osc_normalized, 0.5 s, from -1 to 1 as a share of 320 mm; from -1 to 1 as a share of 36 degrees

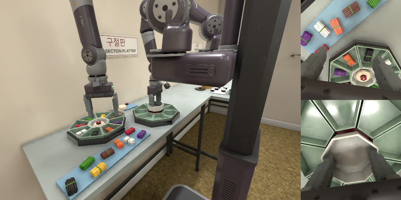R 305 -52 72, 1 0 -100, -11 99 0, 68. L 301 294 150, 0 0 -100, 72 70 0, 91. Base. Camera -167 553 372, 61 -72 -33, -77 -63 -4

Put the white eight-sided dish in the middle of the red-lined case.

[0.000, -0.004, -0.013, 0.000, 0.000, 0.000, -0.48, 0.000, 0.000, 0.000, 0.000, 0.000, 0.000, -0.93, 0.000, 0.000, 0.000]
